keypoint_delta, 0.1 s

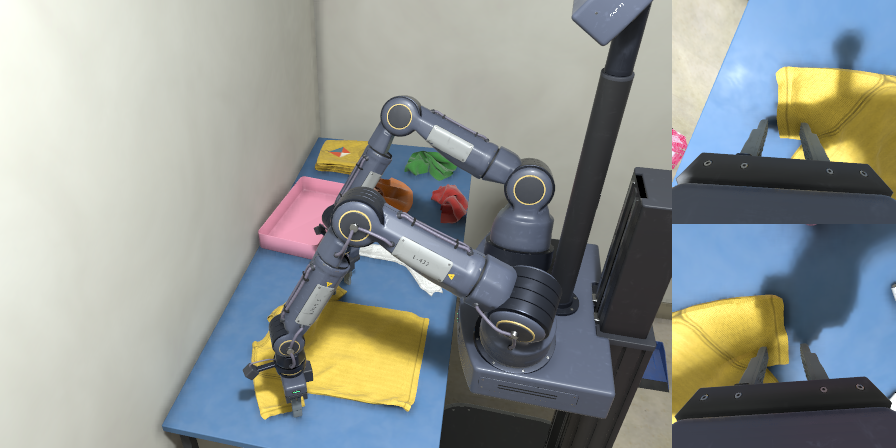R -24 1137 1222, 0 100 0, 74 0 67, 46. L -129 1139 838, 0 100 -1, -25 1 97, 45. Base. Camera 1159, -2 60 80, 100 3 0

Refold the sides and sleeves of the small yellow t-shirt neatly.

R500502500 L500502500 B500500500
